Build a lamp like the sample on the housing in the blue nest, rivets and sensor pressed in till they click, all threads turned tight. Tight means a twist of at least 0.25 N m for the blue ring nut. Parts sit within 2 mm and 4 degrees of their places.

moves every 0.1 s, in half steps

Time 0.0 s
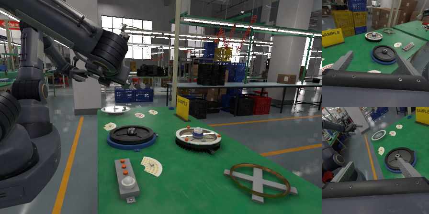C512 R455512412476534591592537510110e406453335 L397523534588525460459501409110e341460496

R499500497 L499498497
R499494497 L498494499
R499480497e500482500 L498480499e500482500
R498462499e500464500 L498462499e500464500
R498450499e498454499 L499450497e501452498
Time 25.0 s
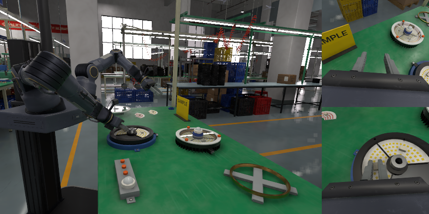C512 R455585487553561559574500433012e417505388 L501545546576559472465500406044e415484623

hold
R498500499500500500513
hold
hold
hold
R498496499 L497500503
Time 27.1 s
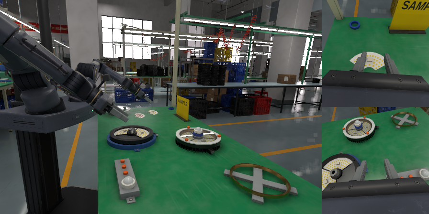C512 R467551425579560512515500401044e373464384 L484574615577561517522500403044e373505633

R519472396501534498500 L502548522
R513478415501528498500 L505528504
R509482437498520499500
R503490469498510499500 L498500499
R500496489500504500500 L498498499500498500500
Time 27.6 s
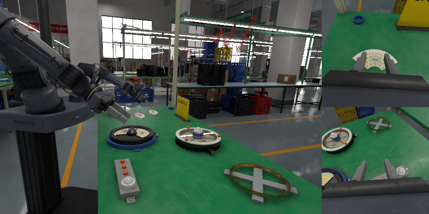C512 R471545406581559495494500400044e369459387 L484580619577561519524500403044e373513634

hold
hold
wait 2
R499500502
hold
R497500501
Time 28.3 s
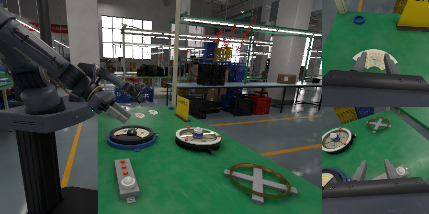C512 R471546406580559494493500400044e370459387 L484580619577561520525500403044e373513634

hold
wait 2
L506510500500502500495
L516522502499502502489
L523536500499502502500
L523542500500502500500
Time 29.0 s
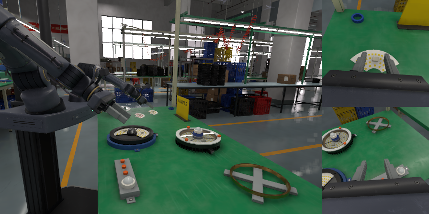C512 R471546406580559494493500400044e370459387 L487584619576562519524500403044e376516634

L517540500500502500500
L508530501
L502516501
hold
hold
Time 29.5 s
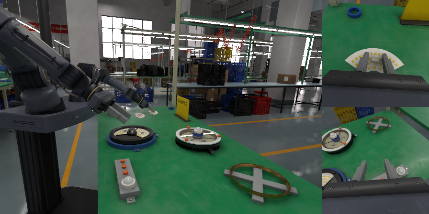C512 R471546406580559494493500400044e370459387 L490592619576562518523500403033e379522634

L498498499500500500483
hold
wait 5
L498498499500500500495
hold
hold
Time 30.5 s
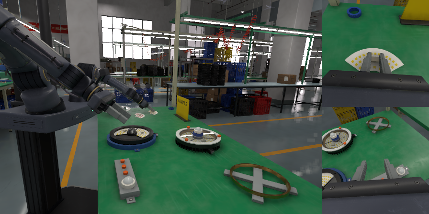C512 R471546406580559494493500400044e370459387 L490592619576562518523500403019e379522634

L498476499
L497450497
L496422481500506500500
L494412459501516498500
L489430423501528498500
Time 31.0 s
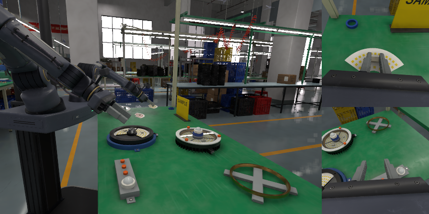C512 R471546406580559494493500400044e370459387 L489576614578562513516500401019e379508634

L484460391500540500500
L482482373500546500500
L482490373500546500500
L479492370498546499500
L478492374500546500500
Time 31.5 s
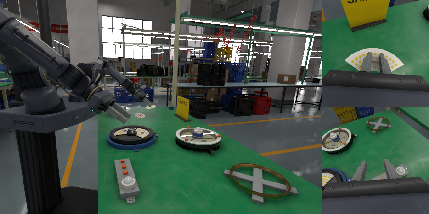C512 R471546406580559494493500400044e370459387 L485572582577562482477500403019e383499633

L478492369500548500500
L478494369500548500500
L477494371500548500500
L476492373500546500500
L475492375499546502500
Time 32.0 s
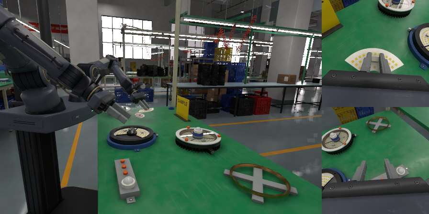C512 R471546406580559494493500400044e370459387 L480571552565562455443501418019e400495631

L475492377499546502500
L473492374498548499500
L472492378498546499500
L473492376500546500500
L474492379500546500500
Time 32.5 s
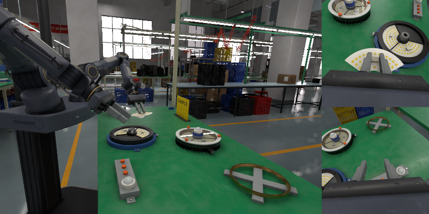C512 R471546406580559494493500400044e370459387 L474569516538562431412500452019e425490619

L474492379500546500500
L471492380500546500500
L471492380500546500500
L471492382500546500500
L469492379500546500500
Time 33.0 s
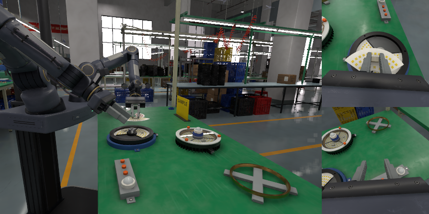C512 R471546406580559494493500400044e369459387 L467568485507562422400500491019e449482592

L472494384500546500500
L471506390500542500500
L476520405500536500500
L483536438499522497500
L492540471
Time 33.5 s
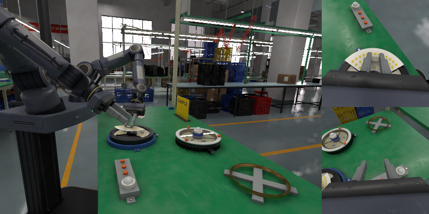C512 R471546406580559494493500400044e369459387 L462572462484562423402500521019e460481563

R499498504 L496526494500500500500
L497508501500500500500
L497500501
hold
L497500501
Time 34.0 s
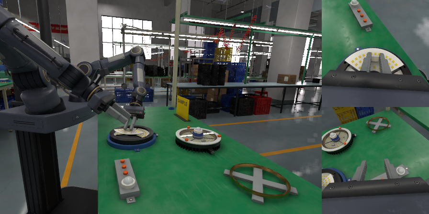C512 R471546406580559494493500400044e369459387 L462576461483562423402500521019e462485562

L496506505507500498500
L493514506514500497500
L494518504516500498500
L497518503511500498500
L499516502507500498500
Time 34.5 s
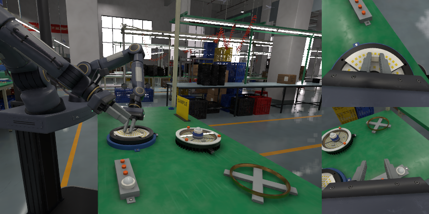C512 R471546406580559494493500400044e369459387 L461580462484569429402500521019e461481555

L499514502
L498512499
L498510499
L498508499498500499500
L498508499494500500500
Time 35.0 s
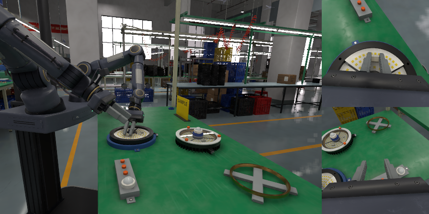C512 R471546406580559494493500400044e369459387 L461583461485569430402500521019e462483554

L497508501489500502500
L497508501486500503500
L499506502488500504500
L499504502490500503500
hold
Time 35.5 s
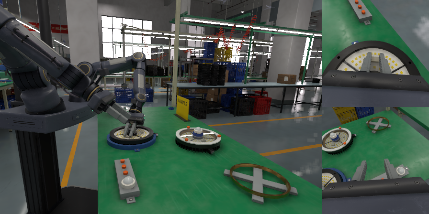C512 R471546406580559494493500400044e369459387 L461585462483562423402500521019e464493562

L499500502
hold
hold
L499500502500500500513
hold
hold
